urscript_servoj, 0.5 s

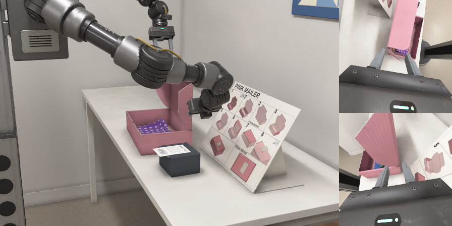R joints 55 41 -63 62 -63 33 16, 575 -235 957, 5 85 -52, 100 -4 2, 36. L joints 107 33 -123 88 -37 33 -117, 590 165 1120, -4 -54 -84, -100 7 0, 55. Torso joints 869. Base. Camera -32 -1623 1412, 33 90 -29, 94 -34 1
servoj([0.9531, 0.7099, -1.1037, 1.0817, -1.0945, 0.5705, 0.2762]) # right
rq_move(172) # right
servoj([1.8748, 0.5685, -2.1386, 1.5424, -0.6521, 0.5831, -2.0368]) # left
rq_move(129) # left
set_torso([0.869])
set_base([0.000, 0.000, 0.0000])

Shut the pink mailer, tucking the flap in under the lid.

servoj([0.9539, 0.7093, -1.1047, 1.0796, -1.0948, 0.5714, 0.2752]) # right
servoj([1.7827, 0.6876, -2.1349, 1.4725, -0.5552, 0.7026, -2.1525]) # left
set_base([0.000, 0.000, 0.0003])
